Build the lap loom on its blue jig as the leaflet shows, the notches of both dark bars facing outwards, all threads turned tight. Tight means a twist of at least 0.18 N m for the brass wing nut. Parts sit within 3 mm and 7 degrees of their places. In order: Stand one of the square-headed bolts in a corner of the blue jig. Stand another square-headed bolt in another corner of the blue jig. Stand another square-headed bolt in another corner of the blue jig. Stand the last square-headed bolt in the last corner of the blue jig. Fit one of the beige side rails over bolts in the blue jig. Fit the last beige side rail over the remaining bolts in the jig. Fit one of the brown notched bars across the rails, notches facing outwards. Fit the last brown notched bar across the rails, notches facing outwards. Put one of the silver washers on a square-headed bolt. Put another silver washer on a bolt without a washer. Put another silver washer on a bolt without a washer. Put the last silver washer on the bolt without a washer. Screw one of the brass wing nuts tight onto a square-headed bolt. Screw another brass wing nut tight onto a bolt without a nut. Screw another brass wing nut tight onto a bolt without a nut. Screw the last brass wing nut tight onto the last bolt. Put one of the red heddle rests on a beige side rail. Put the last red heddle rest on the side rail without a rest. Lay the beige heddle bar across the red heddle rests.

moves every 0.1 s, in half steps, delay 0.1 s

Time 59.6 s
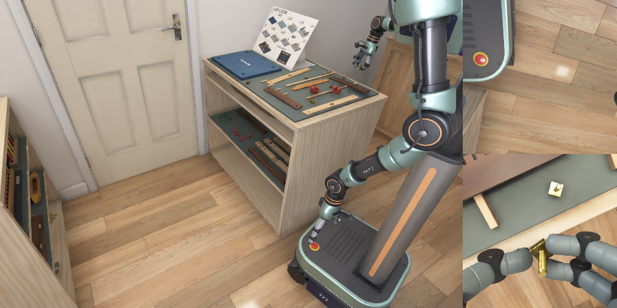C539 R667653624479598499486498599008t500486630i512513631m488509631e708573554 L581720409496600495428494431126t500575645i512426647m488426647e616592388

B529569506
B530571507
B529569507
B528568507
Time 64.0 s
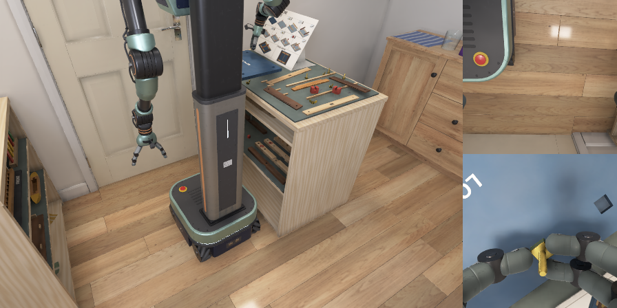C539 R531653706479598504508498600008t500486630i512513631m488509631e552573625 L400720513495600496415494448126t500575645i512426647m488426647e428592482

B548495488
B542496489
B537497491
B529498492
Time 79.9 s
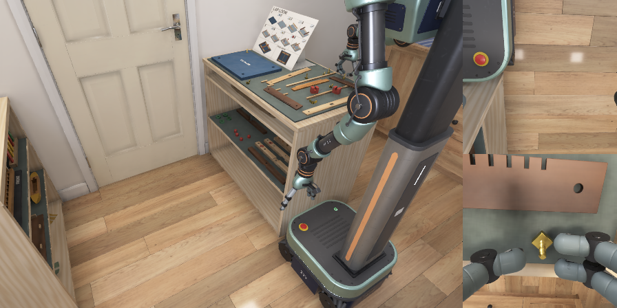C539 R657665629500600500442500581021t500481629i512519631m488519631e682586556 L567720445495600496413494451126t500575645i512426647m488426647e592592415

R500518496
hold
hold
R500498498
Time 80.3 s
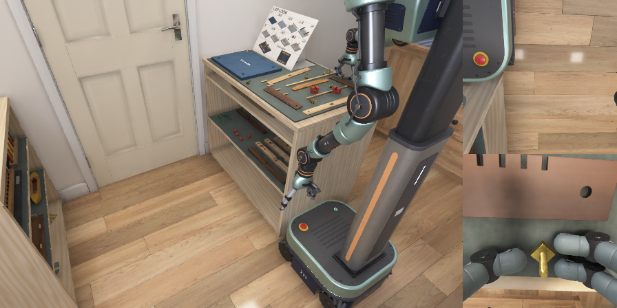C539 R657669629500600500442500581021t500481629i512519631m488519631e681586557 L567720445495600497413494451126t500575645i512426647m488426647e592592415

hold
Rt500505500i500496500m500495500
R502498500i500495500
Rt500505500i500495500m500494500
Rt500503500i500495500m500494499
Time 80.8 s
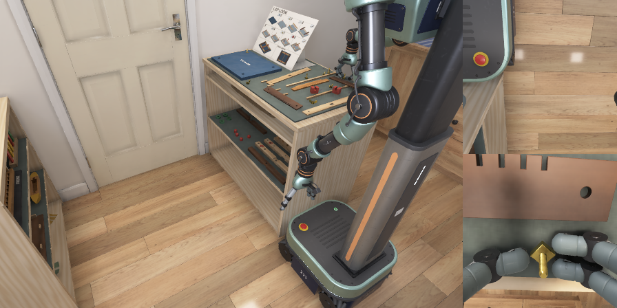C539 R657669629500600500442500581015t500484629i512516631m488516631e681585557 L567720445495600496413494451126t500575645i512426647m488426647e592592415

Rt500502500i500495500m500494499
Rt500503500i500495500m500494500
Rt500499499i500499499m500499499
Rt500502498i500498498m500498498
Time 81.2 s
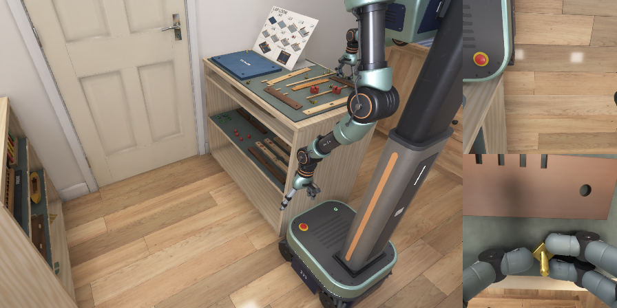C539 R657669629500600500442499581009t500486630i512512632m488512632e681585557 L567720445495600497413494451126t500575645i512426647m488426647e592592415

Rt500504497i500496497m500496497
R500494498
R500490498t500503498i500497498m500497498
R500484498
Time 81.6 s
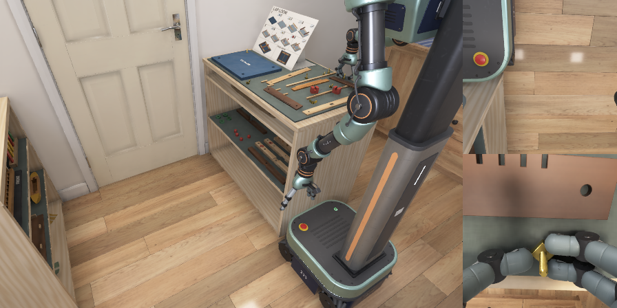C539 R657669629500600500442500581009t500486629i512512631m488511631e681585557 L567720445495600497413494451126t500575645i512426647m488426647e592592415

R500480498
R500476498
R502476498
R502484500
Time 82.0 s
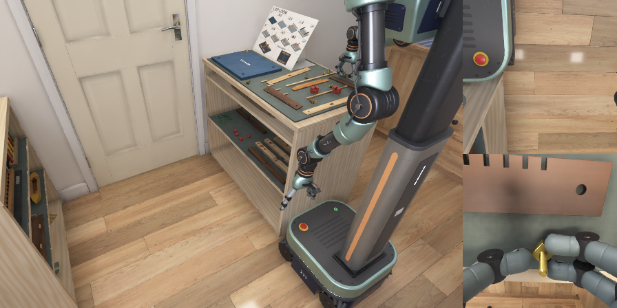C539 R657665629500600500442500581009t500486629i512512631m488511631e682586556 L567720445495600497413494451126t500575645i512426647m488426647e592592415

R500492500
hold
hold
R500474498
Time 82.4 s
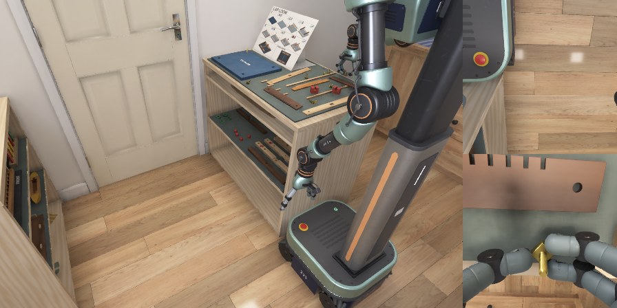C539 R657663629500600500442500581009t500486629i512512631m488511631e683586556 L567720445495600496413494451126t500575645i512426647m488426647e592592415

R498452496498496500500
R487444487496478500500
R471456475490460503500
R458472468488446505500
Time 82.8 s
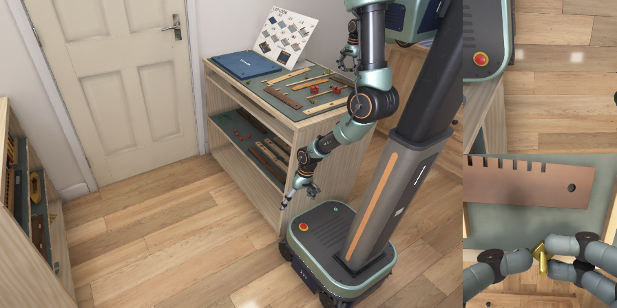C539 R656656629500600499437500578009t500486629i512512631m488511631e684586555 L567720445495600497413494451126t500575645i512426647m488426647e592592415

R454486467488442505500
R456496466489442507500
R461496470489446509500
R467498475491454509500
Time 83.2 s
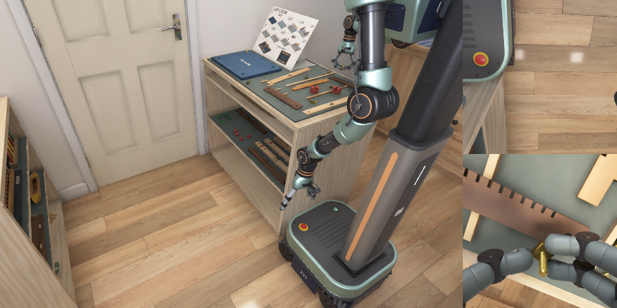C539 R647653622498600491412502548009t500486629i512512631m488511631e680587554 L567720445495600496413494451126t500575645i512426647m488426647e592592415

R474498479493464507500
R485498488496480502500
hold
hold
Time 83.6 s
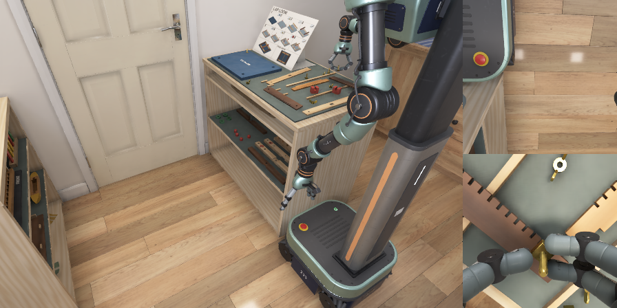C539 R642653618496599485403500524009t500486629i512512631m488511631e676587555 L567720445495600497413494451126t500575645i512426647m488426647e592592415

R502498498
hold
B500505500
B500514500
B499525500
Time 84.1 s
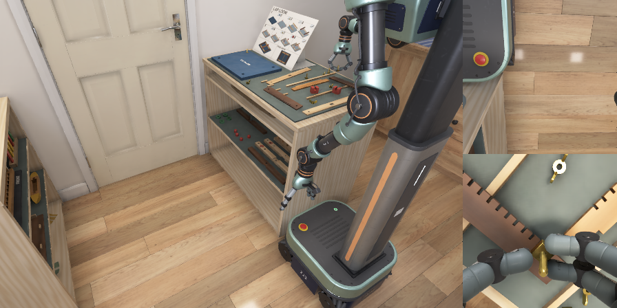C539 R641653618496599485403500523009t500486629i512512631m488511631e675587554 L567719444495600496413494451126t500575645i512426647m488426647e592592415

B499534500
B499544500
B499551500
B498558499
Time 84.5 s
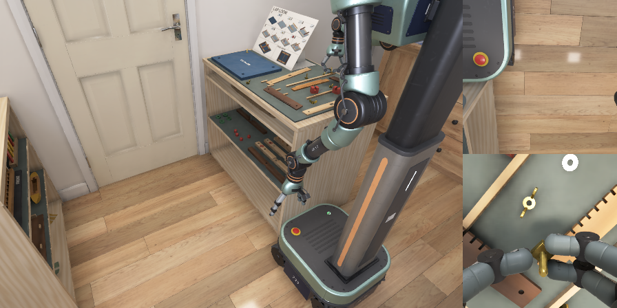C539 R628653609496599485403500524009t500486629i512512631m488511631e664587547 L554720436495600496413494451126t500575645i512426647m488426647e581592408

B498563499
B498568499
B498571500
B498572500
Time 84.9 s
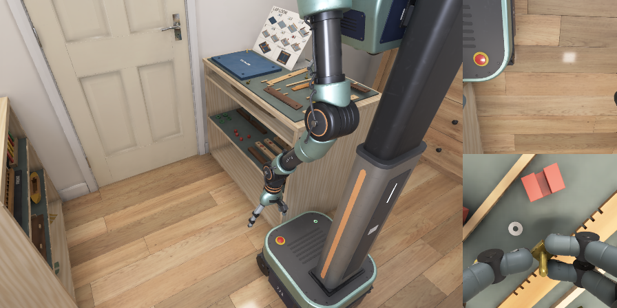C539 R607653595496599485403500524009t500486629i512512631m488511631e643587533 L532720422495600496413494451126t500575645i512426647m488426647e560592394

B498575500
B499573500
B499568500
Rt500502499 B499563500
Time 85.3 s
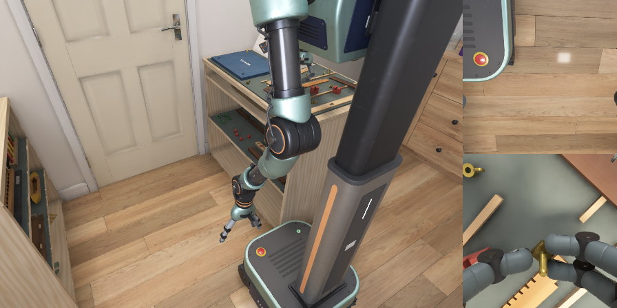C539 R581653579497599485403500524009t500486629i512512631m488511631e618587517 L506720406495600497413494451126t500575645i512426647m488426647e534592378

B498559499
B498550499
B499542500
B499535500
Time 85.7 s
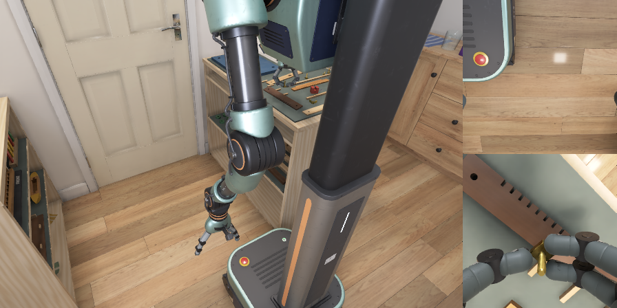C539 R561652566497599485403500524009t500486629i512512630m488511630e598587504 L486720393495600497413494451126t500575645i512426647m488426647e514592365

B500524500
B500514500
hold
Rt500503498i500497498 B505500500
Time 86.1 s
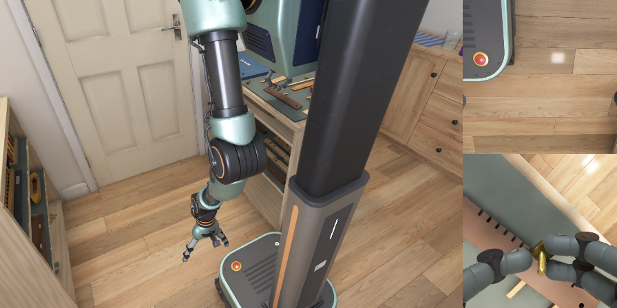C539 R553653562497599485403501524009t500486629i512512630m488511630e588587498 L478720389495600497413494451126t500575645i512426647m488426647e504592359

B512499500
Rt500504499m500497499 B520500500
B528500500
B535500500
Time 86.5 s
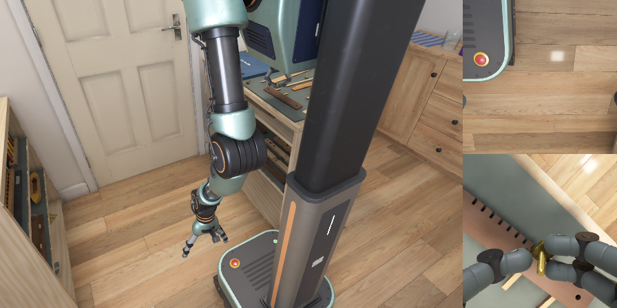C539 R552652566496599485403500524008t500486630i512512630m488511630e586587502 L477719393495600497413494451126t500575645i512426647m488426647e502592363

Rt500504498 B541500500
B547499500
B553499500
B558498500
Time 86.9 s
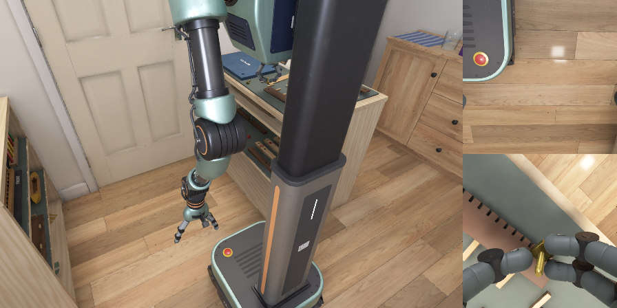C539 R543653582496599485403500524008t500486630i512512630m488511630e578587516 L468720409495600497413494451126t500575645i512426647m488426647e494592377

B562499500
B566499500
B570499500
B574498500
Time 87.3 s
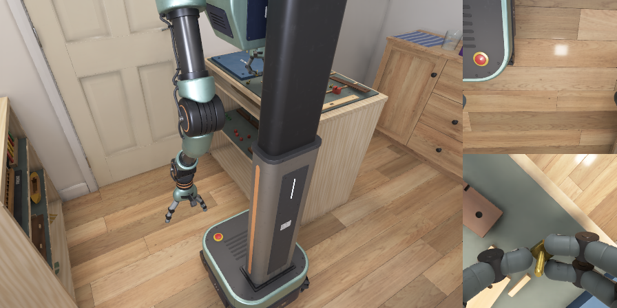C539 R530653604496599485403500524008t500486630i512512630m488511630e565587538 L455720431495600497413494451126t500575645i512426647m488426647e482592398

B575498500
B576498500
B575499500
B574499500
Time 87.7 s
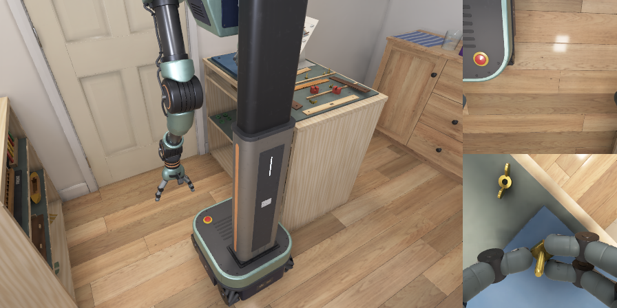C539 R514653632497599485403500524008t500486630i512512630m488511630e550587565 L439720459495600496413494451126t500575645i512426647m488426647e466592425

B574499500
B572498500
B569498500
B565499500
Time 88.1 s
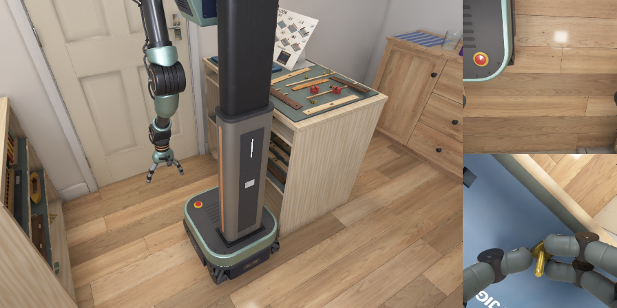C539 R499653658497599485403500524008t500486630i512512630m488511630e535587591 L424720485495600496413494451126t500575645i512426647m488426647e451592452

B563499500
B558499500
Rt500505497i500497500 B551499500
B546499500
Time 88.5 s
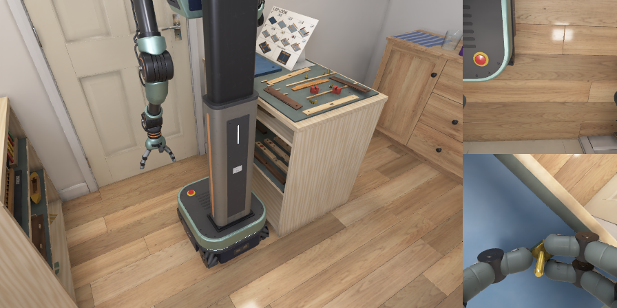C539 R487653680497599485403500524008t500486630i512512630m488511630e522587613 L412720506495600496413494451126t500575645i512426647m488426647e439592474

B540499500
B533499500
B526500500
B519500500
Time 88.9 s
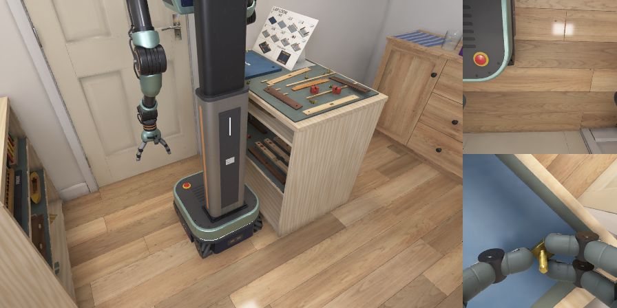C539 R479653693497599485403500524008t500486630i512512632m488511631e514587628 L404720520495600496413494451126t500575645i512426647m488426647e430592489

B511500500
hold
hold
Rt500504497i500496497
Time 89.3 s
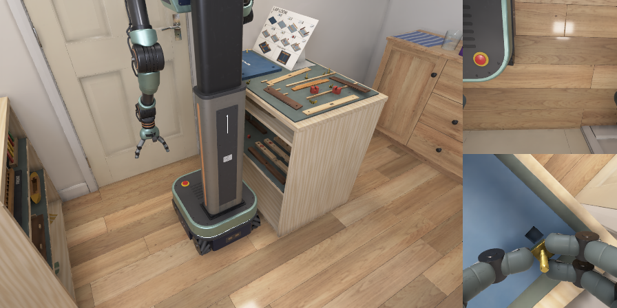C539 R477653696497599485403500524008t500486630i512512632m488511631e511587632 L402720523495600496413494451126t500575645i512426647m488426647e427592493

hold
hold
R504512502494490505500
R510524501489482511500
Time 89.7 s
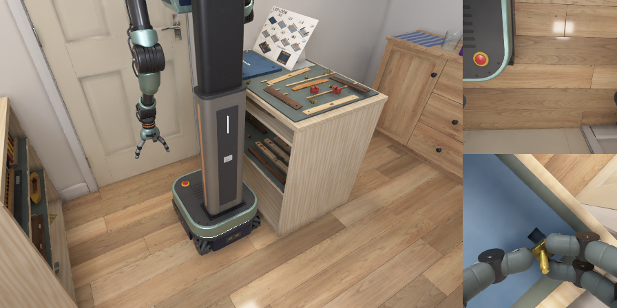C539 R477653696496599484403500523008t500486629i512512631m488511631e511587632 L402720523495600497413494451126t500575645i512426647m488426647e428592493

R512532501489482511500
R508534499493488509500
R502524500
hold
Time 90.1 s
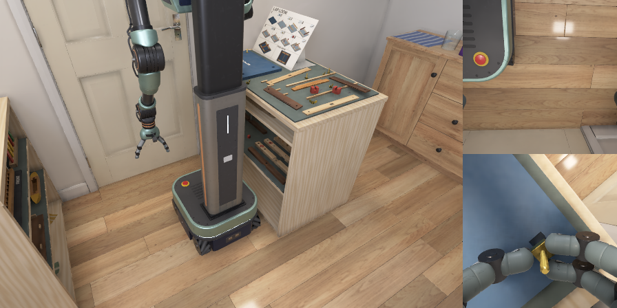C539 R479660696492597477401495513008t500486629i512512631m488511631e511584637 L402720523495600497413494451126t500575645i512426647m488426647e427592493

hold
R502498498
hold
R502498498
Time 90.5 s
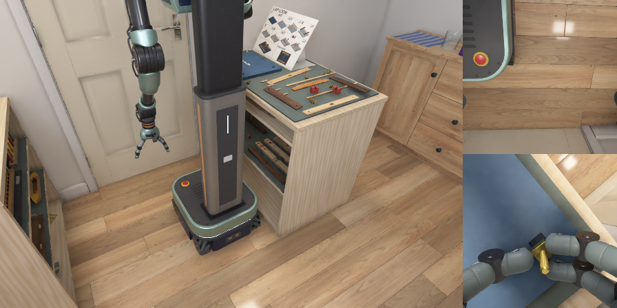C539 R479661696492597477401495513008t500486629i512512631m488511631e510583637 L402720523495600497413494451126t500575645i512426647m488426647e427592493

R500498498
R500502496
R499506494502500500500
R499508494504500500500
R499508494506500499500
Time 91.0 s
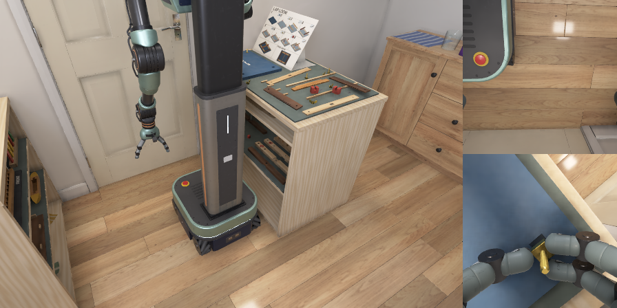C539 R479662696492597478401495513008t500486629i512512631m488511631e510584637 L402720523495600497413494451126t500575645i512426647m488426647e427592493

R502508496
R502508498
Ri500495497m500498500
R500502502
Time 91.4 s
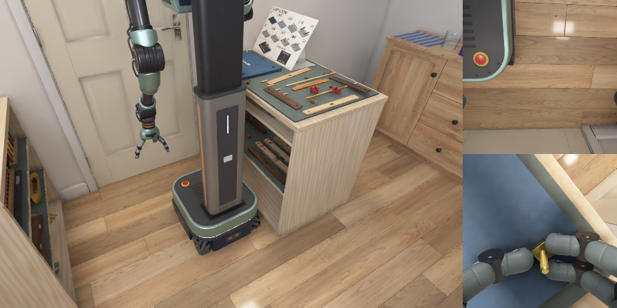C539 R479664696492598480401495513008t500486629i512512631m488511631e510585636 L402720523495600497413494451126t500575645i512426647m488426647e427592493

hold
R502502500
R502500500502500500500
R500500500506500499500
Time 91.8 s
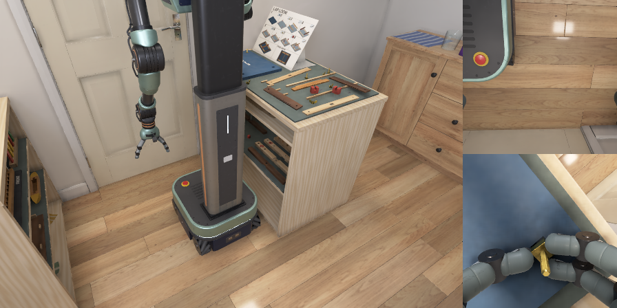C539 R479664696492598480401495513008t500486629i512512631m488511632e510584636 L402720523495600497413494451126t500575645i512426647m488426647e427592493

R500500498512500497500
R500500496516500496500
R500502496518500496500t500503498i500495497m500498498
R500502496518500496500
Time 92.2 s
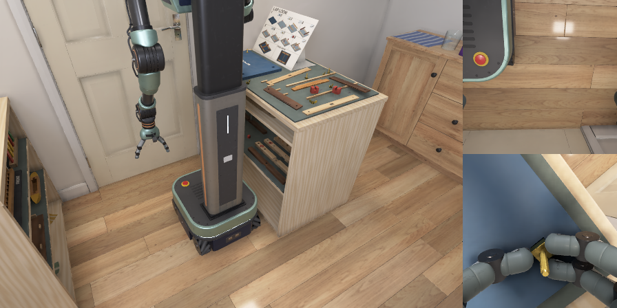C539 R479665696494599487401495512008t500486629i512512631m488511631e511587632 L402720523495600497413494451126t500575645i512426647m488426647e427592493

R500500496512500497500t500504498
R502498496506500497500m500498499
hold
R500498498
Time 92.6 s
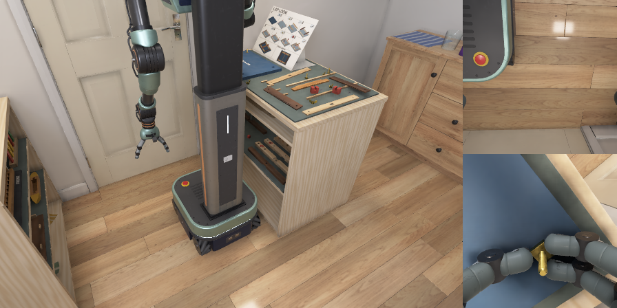C539 R479665696496600496401497512008t500486629i512512631m488510631e513590627 L402720523495600497413494451126t500575645i512426647m488426647e427592493

Rt500503499i500496498
Rt500501499i500499499m500499499
Rt500499500i500501500m500501500
Rt500498500i500502500m500502500
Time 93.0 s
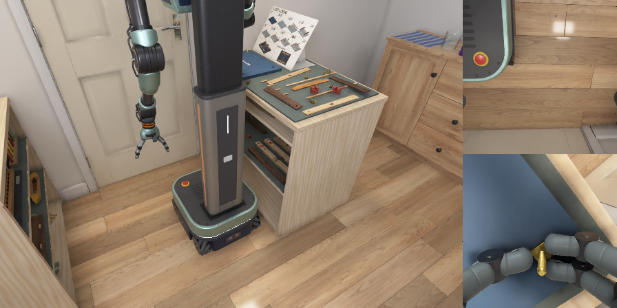C539 R479665696496600496401497512008t500486630i512512631m488510631e513590627 L402720523495600497413494451126t500575645i512426647m488426647e427592493

Rt500496500i500504500m500504500
Ri500504500m500506500
Rt500498500
Ri500502500
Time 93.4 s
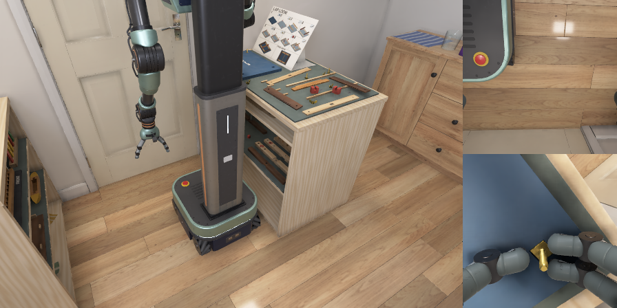C539 R479665696496600496401497512015t500483630i512515631m488514631e513590627 L402720523495600497413494451126t500575645i512426647m488426647e427592493

hold
R502490498
R502480498
R502466498
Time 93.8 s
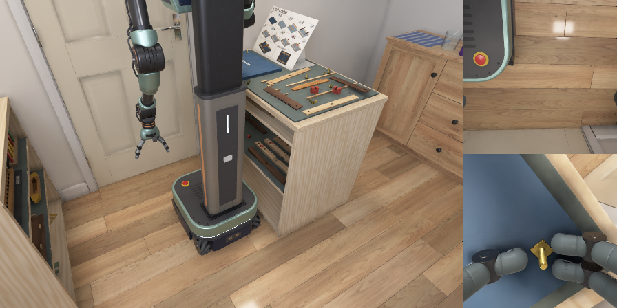C539 R479664696496600496401497512018t500482630i512517631m488517631e513590627 L402720523495600497413494451126t500575645i512426647m488426647e427592493

R502456498
R502458498
R502468498
R500482498
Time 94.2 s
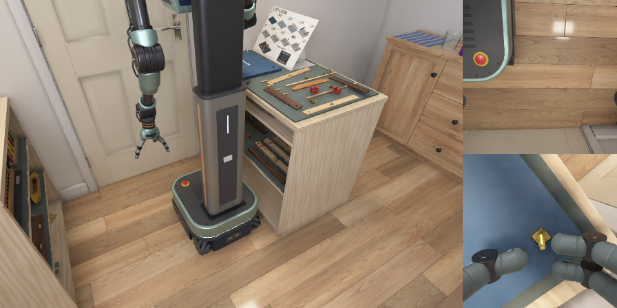C539 R479656696496600496401497512018t500482630i512517631m488517631e515591627 L402720523495600497413494451126t500575645i512426647m488426647e427592493

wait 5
R502498498
hold
hold
B497500500
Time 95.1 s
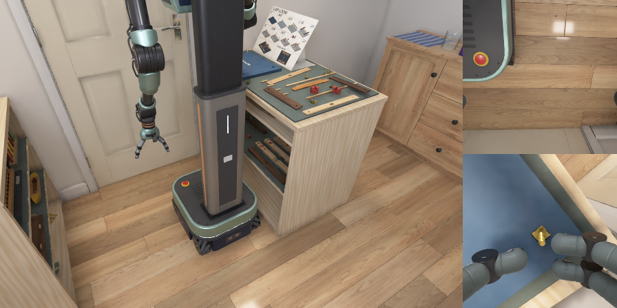C539 R479655696496600496401497512018t500482630i512517631m488517631e515591627 L402720523495600497413494451126t500575645i512426647m488426647e427592493

R502498498 B489500500
B477500499
L503498494 B464500499
B452501499
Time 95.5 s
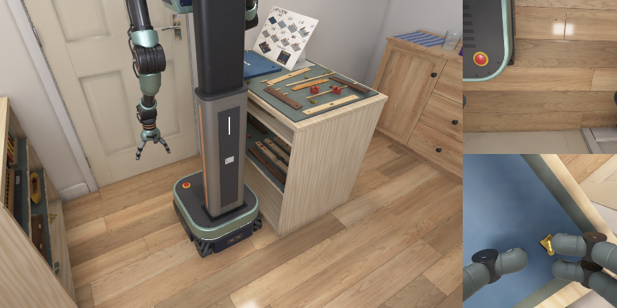C539 R482656692497600495401497512018t500482630i512517631m488517631e517591623 L405720519495600496413494452126t500575645i512426647m488426647e430592490

B443501499
B436501498
B433500498
B431500499
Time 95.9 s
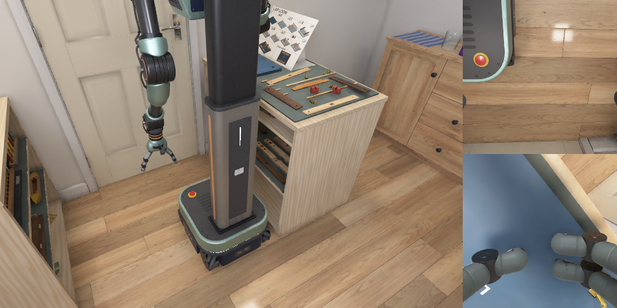C539 R495655670496600496401497513018t500482630i512517631m488517631e529591604 L417720498495600497413494452126t500575645i512426647m488426647e440592471

B434500499
B437501499
R500498500 B444501498
B453501499
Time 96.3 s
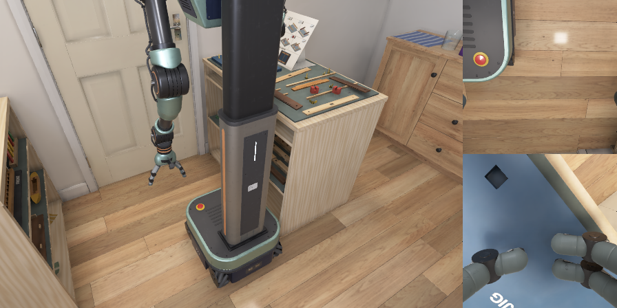C539 R509655647496600496401497513018t500482630i512517631m488517631e543591580 L431720475495600497412494452126t500575645i512426647m488426647e454592448

B463500499
B476500500
B490500500
hold
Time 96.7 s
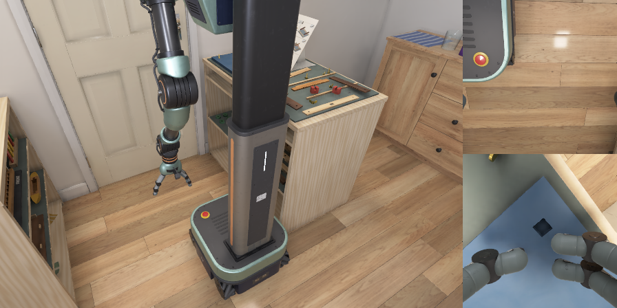C539 R517654634496600496401497513018t500482630i512517631m488517631e551591566 L438720462495600497412494452126t500575645i512426647m488426647e462592434

hold
hold
hold
hold
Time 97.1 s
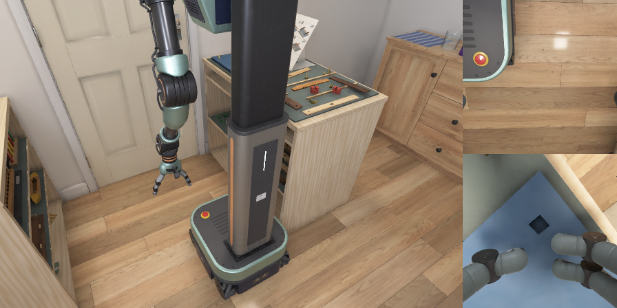C539 R516655636496600495401497513018t500482630i512517631m488517631e551591566 L437720464495600496412494452126t500575645i512426647m488426647e462592433

hold
hold
hold
hold
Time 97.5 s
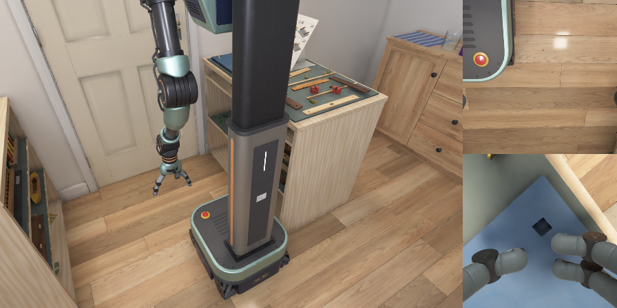C539 R516655635496600496401497513018t500482630i512517631m488517631e551591566 L437720463495600497412494452126t500575645i512426647m488426647e462592433

hold
R528498495500518500500t500499500i500502500m500502500
R556496494500538498500
R586498493500554496500
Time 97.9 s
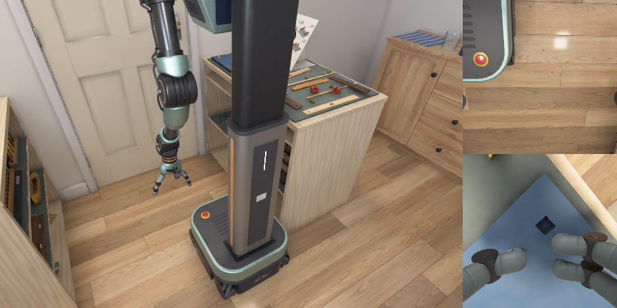C539 R519655635496600496402497521019t500482629i512518631m488518631e552591566 L437720463495600497412494452126t500575645i512426647m488426647e462592433

R598498492500564496500t500499500
R608498490500570496500
R608496492500572496500
R606496491500572496500
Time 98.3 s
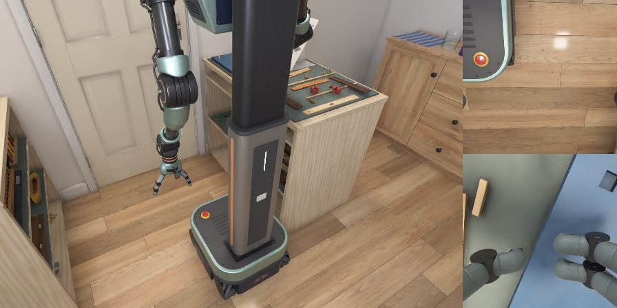C539 R539655634498600497421500562021t500481629i512519631m488519631e569590563 L437720463495600497412494452126t500575645i512426647m488426647e462592433

R606498491500572498500
R608498490500572498500
R606498491500572498500
R608496490500572496500
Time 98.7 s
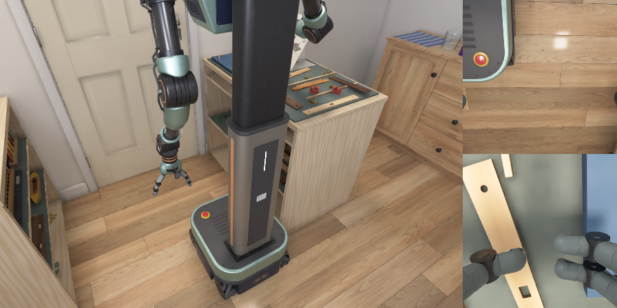C539 R561655632498600498461501592021t500481629i512519631m488519631e588583561 L437720463495600497412494452126t500575645i512426647m488426647e462592433

R608496492500574496500
R604498493502572498500
R604498491502572498500
R600496491502568498500
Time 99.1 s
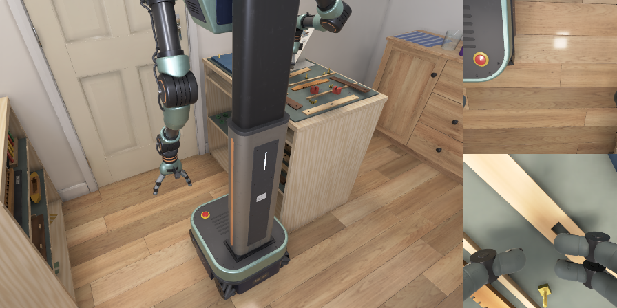C539 R583655631499600499512501599021t500481629i512519631m488519631e603572559 L437720463495600497412494452126t500575645i512426647m488426647e462592433

R596496492502564498500
R582498491502556498500
R564498493500544498500
R536496496500526500500
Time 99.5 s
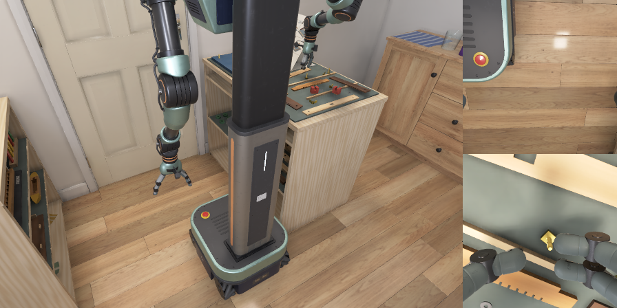C539 R602655629500600500553500585021t500481629i512519631m488519631e612562559 L437720463495600497412494452126t500575645i512426647m488426647e462592433

hold
R502498498
hold
hold
hold
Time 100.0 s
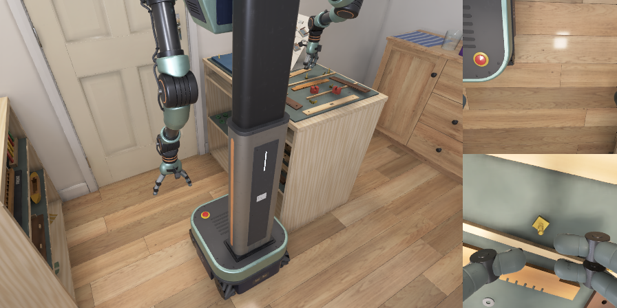C539 R605654629500600500559500581021t500481629i512519631m488519631e614560559 L437720463495600497412494452126t500575645i512426647m488426647e462592433

hold
hold
R496496498
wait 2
R498498500
hold
